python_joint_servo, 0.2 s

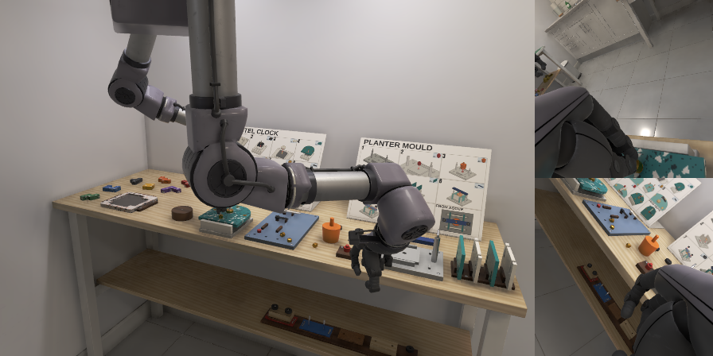R joints -5 -1 91 36 -77 -78, 358 -156 85, -1 2 -100, 30 95 2, 20, tips 15 22 108, 23 71 110, 5 43 74, -11 40 66, -27 38 59. L joints -27 35 95 73 -73 -105, 180 366 75, 0 0 -100, 8 100 0, 0, tips 15 -43 124, 21 -51 125, 5 -48 124, -11 -40 64, -27 -38 58. Torso joints 790. Base. Camera -83 -730 511, 34 89 -28, 94 -35 2
right.servo_j([-0.088, -0.023, 1.589, 0.628, -1.343, -1.364])
right.gripper.move(0.020)
right.move_thumb(0.015, 0.022, 0.108)
right.move_index(0.023, 0.071, 0.110)
right.move_middle(0.005, 0.043, 0.074)
right.move_ring(-0.011, 0.040, 0.066)
right.move_little(-0.027, 0.038, 0.059)
left.servo_j([-0.469, 0.609, 1.666, 1.269, -1.276, -1.828])
left.gripper.move(0.000)
left.move_thumb(0.015, -0.043, 0.124)
left.move_index(0.021, -0.051, 0.125)
left.move_middle(0.005, -0.048, 0.124)
left.move_ring(-0.011, -0.040, 0.064)
left.move_little(-0.027, -0.038, 0.058)
torso.move(0.790)
base.move(0.000, 0.000, 0.000)

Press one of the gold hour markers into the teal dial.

right.move_middle(0.005, 0.044, 0.073)
left.servo_j([-0.465, 0.605, 1.659, 1.266, -1.277, -1.832])
left.move_thumb(0.015, -0.045, 0.123)
left.move_index(0.021, -0.049, 0.124)
left.move_middle(0.005, -0.049, 0.124)
left.move_ring(-0.011, -0.040, 0.061)
left.move_little(-0.027, -0.038, 0.056)
